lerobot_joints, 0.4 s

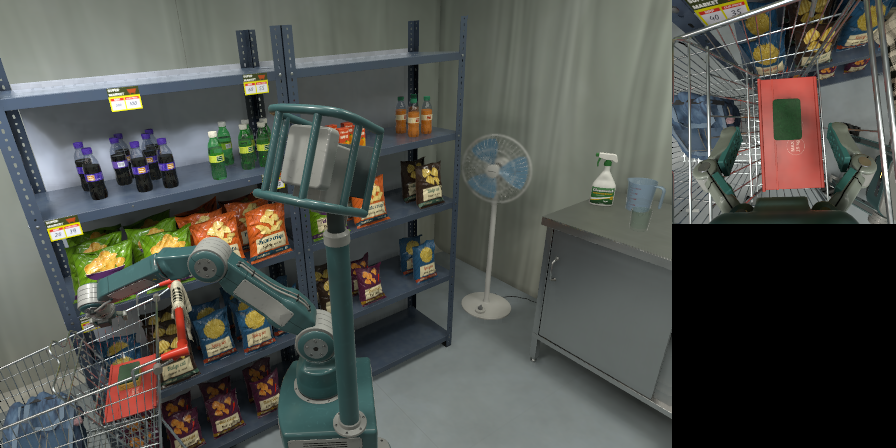R joints 1 39 73 138 -60 88, 671 -122 1008, 22 -58 -79, -94 -35 -1, 70. Base. Camera -83 1017 1782, 3 -92 -39, -100 0 -6
{"j1.pos": 0.7, "j2.pos": 39.3, "j3.pos": 72.7, "j4.pos": 138.3, "j5.pos": -59.5, "j6.pos": 88.1, "grip.pos": 99, "forward.pos": 0.0, "left.pos": 0.0, "turn_left.pos": 0.0}

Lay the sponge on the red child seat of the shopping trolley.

{"done": true}
